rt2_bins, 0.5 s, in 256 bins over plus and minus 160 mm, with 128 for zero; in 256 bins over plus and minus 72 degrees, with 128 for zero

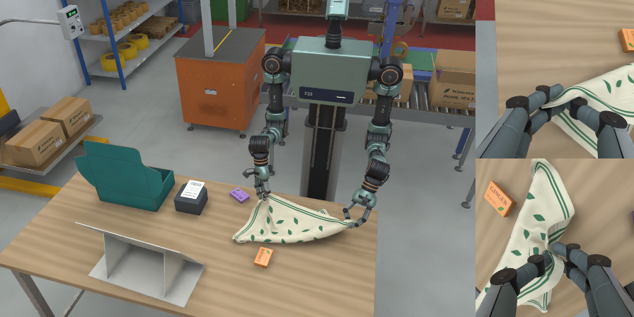R 474 -187 133, 28 14 -95, -71 -63 -30, 0, tips 0 -9 145, 12 5 147, -12 4 146. L 533 185 126, 51 -24 -83, -21 -97 15, 0, tips 0 15 144, 12 3 146, -12 7 144. Base. Camera 1653 99 1297, -74 -25 -62, -29 96 -4

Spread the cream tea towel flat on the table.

0 170 130 214 101 99 185 255 128 128 128 128 128 128 128 128 128 145 126 219 130 118 121 255 128 128 128 128 128 128 128 128 128 128 128 128
